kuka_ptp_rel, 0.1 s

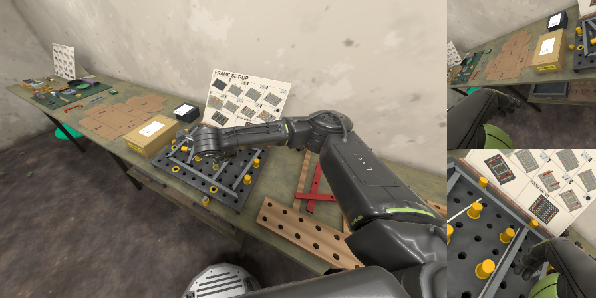R joints 87 21 -94 108 54 -107 122, 470 -71 946, 1 0 -100, 79 -61 0, 32, tips 15 23 125, 24 70 125, 6 71 125, -10 40 66, -21 39 59. L joints 74 108 -35 121 104 -86 20, 303 432 1178, 0 0 -100, -100 0 0, 96, tips 15 12 123, 21 -106 124, 4 -106 125, -13 -107 122, -28 -104 102. Torso joints 420. Base. Head -10 45. Camera 102 -12 1392, 70 -13 -71, -18 -98 0

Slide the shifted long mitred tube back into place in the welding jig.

R: PTP_REL {A1 0.78, A2 -4.71, A3 -1.36, A4 -4.73, A5 1.91, A6 0.62, A7 1.75}
L: PTP_REL {A1 0.08, A2 0.25, A3 -0.45, A4 0.27, A5 -0.04, A6 0.43, A7 0.00}
SET_torso({t1 1.8})
